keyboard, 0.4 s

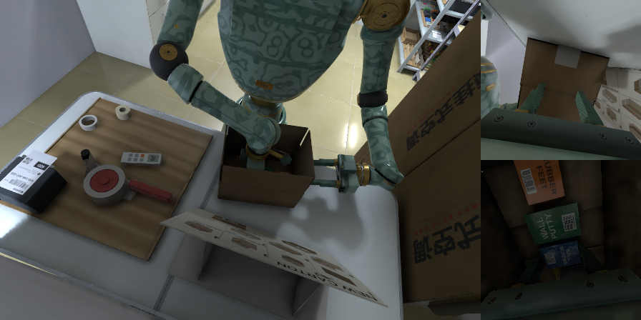R 116 696 422, 0 100 0, -7 0 -100, 63. L 303 632 404, -97 21 11, -11 1 -99, 60. Base. Camera 723, 10 82 56, 99 -12 0

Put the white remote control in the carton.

R> r3 s1 z13
